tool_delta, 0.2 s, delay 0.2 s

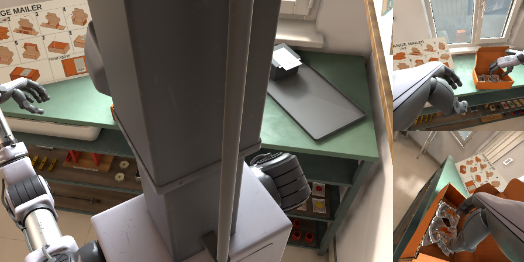R -161 986 979, 1 97 23, -88 -11 47, 62, tips 15 9 124, 24 85 125, 5 85 125, -14 86 122, -36 86 110. L -476 839 835, 56 83 2, -3 5 -100, 38, tips 16 -22 124, 23 -73 125, 5 -76 125, -13 -77 122, -35 -78 110. Base. Camera 1866, -1 76 65, 100 2 0

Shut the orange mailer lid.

R522454457498508516501t500499500i500500500m500500501r500500500l500500500 L489500452496514477507t500505501i500497500m500500500r500500500l500500500 B500500500
